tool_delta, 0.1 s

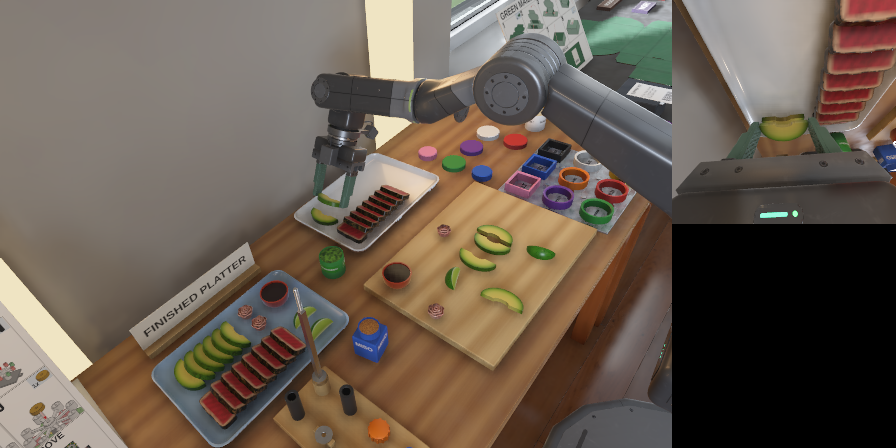R -90 643 808, -30 89 -35, 75 -1 -66, 68. Base. Camera 693, -8 67 74, 99 12 0

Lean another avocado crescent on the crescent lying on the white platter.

R500499500500500500498 B500500500
